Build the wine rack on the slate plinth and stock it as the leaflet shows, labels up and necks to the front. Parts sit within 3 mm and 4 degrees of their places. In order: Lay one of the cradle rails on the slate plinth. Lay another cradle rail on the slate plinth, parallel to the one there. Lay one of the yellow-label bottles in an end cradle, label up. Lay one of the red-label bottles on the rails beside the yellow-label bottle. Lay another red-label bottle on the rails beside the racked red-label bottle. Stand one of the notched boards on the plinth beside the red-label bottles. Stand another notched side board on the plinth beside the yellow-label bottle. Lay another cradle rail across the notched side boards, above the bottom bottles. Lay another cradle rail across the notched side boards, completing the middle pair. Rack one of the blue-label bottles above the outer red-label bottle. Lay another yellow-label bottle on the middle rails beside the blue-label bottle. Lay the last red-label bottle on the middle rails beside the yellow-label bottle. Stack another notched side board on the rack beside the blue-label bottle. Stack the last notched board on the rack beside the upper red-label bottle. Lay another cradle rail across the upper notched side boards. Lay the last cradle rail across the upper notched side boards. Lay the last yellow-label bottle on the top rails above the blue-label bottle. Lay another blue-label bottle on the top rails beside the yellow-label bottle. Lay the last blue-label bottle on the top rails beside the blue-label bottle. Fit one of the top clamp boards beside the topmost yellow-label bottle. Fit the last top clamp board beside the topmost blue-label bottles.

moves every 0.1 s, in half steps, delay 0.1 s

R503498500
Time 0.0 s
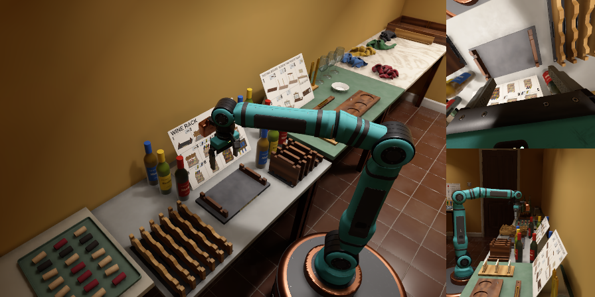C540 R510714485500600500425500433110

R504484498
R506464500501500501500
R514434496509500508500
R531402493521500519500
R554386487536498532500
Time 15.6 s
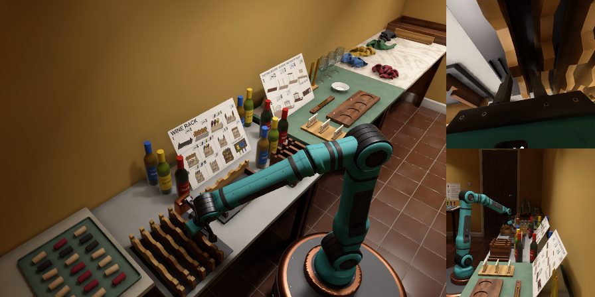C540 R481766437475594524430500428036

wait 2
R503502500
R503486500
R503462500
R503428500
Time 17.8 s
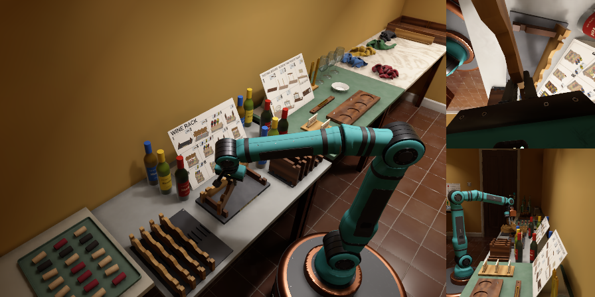C540 R521734475514594530409500541013

R565610579502558499500
R549600559502542499500
R533580540503528500500
R519550523
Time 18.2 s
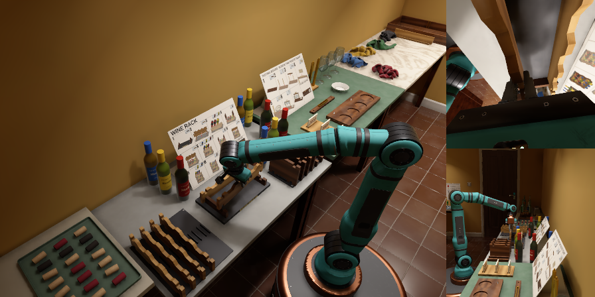C540 R530749487523594525425500566013

R511524509501508501500
R506508503
hold
hold
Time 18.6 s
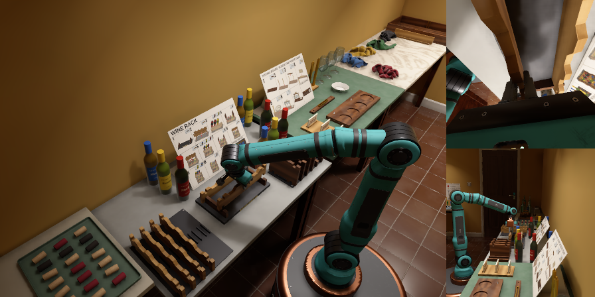C540 R531754489523594525428500569013

hold
R503504500
R504512501
R504520501
R504526501
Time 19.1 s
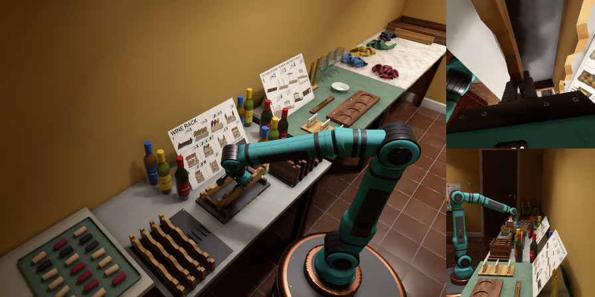C540 R531755489524594525428500570013

R503532500
R503534500
R501536499
R501534499
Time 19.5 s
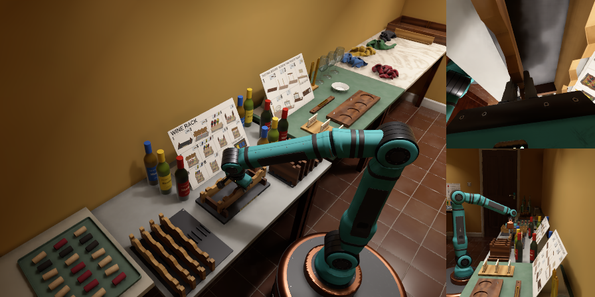C540 R532759489524594525428500570013

R503526500
hold
hold
hold
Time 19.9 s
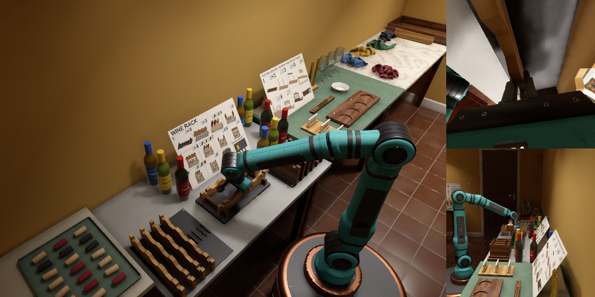C540 R532764489524594525428500570013

R503496500500500500500
hold
hold
hold
R501498499500500500512
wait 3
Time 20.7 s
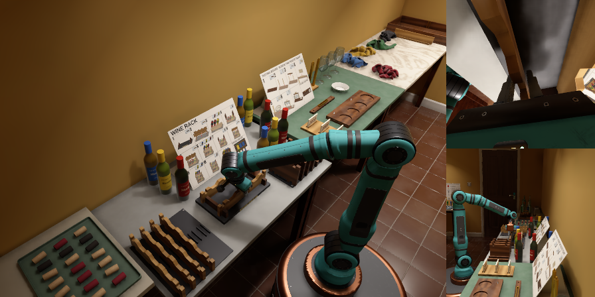C540 R532764489524594525428500570025

R503496500
R503480500
R501458501499500501500
R498418507
R494380514497498503500
